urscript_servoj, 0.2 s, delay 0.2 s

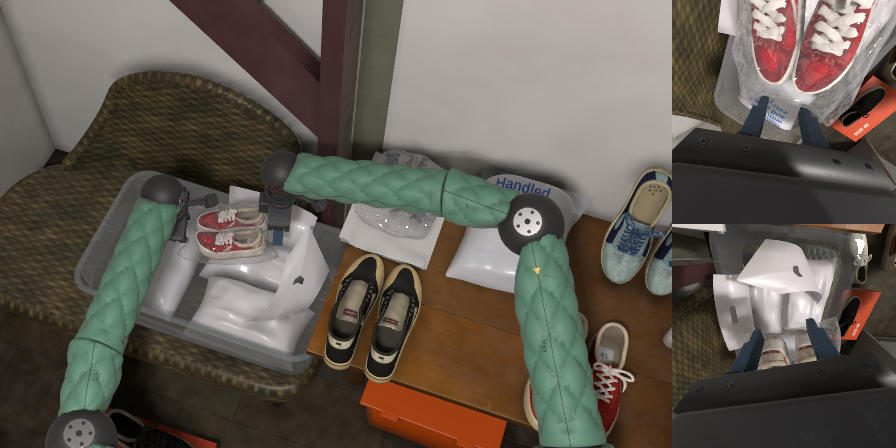R joints 116 20 -122 76 120 -73 -17, 925 -57 652, 2 5 -100, -88 47 1, 60. L joints 99 27 -96 68 98 -76 -78, 1018 131 642, 19 -17 -97, -86 45 -25, 43. Torso joints 219. Camera -2 330 2272, 46 -26 -85, -44 -90 4
servoj([2.0185, 0.3456, -2.1262, 1.3307, 2.1002, -1.2656, -0.2893]) # right
rq_move(116) # right
servoj([1.7216, 0.4793, -1.6726, 1.1833, 1.7088, -1.3221, -1.3651]) # left
rq_move(156) # left
set_torso([0.219])

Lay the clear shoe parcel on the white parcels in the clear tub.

servoj([1.9150, 0.2231, -2.1460, 1.1895, 2.0952, -1.1969, -0.1753]) # right
rq_move(117) # right
servoj([1.6160, 0.4183, -1.6424, 0.9465, 1.7270, -1.2900, -1.6810]) # left
rq_move(158) # left
